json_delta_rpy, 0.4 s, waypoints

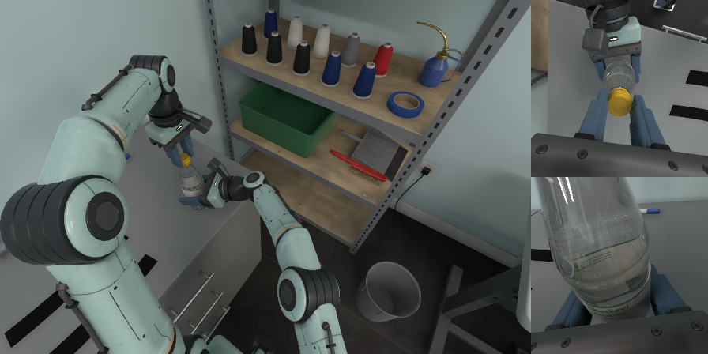R 255 482 62, -37 86 -36, 92 40 0, 63. L 263 462 220, 0 0 -100, -100 -6 0, 30. Camera 17 42 723, 49 34 -80, 57 -82 0

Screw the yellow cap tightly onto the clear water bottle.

{"right": {"position": {"x": 0.5, "y": -1.0, "z": 1.2}, "rotation": {"roll": -0.3, "pitch": 0.0, "yaw": -0.6}, "grip": 0.64}, "left": {"position": {"x": -1.1, "y": 0.7, "z": -3.2}, "rotation": {"roll": -0.3, "pitch": 0.1, "yaw": -58.9}, "grip": 0.24}}
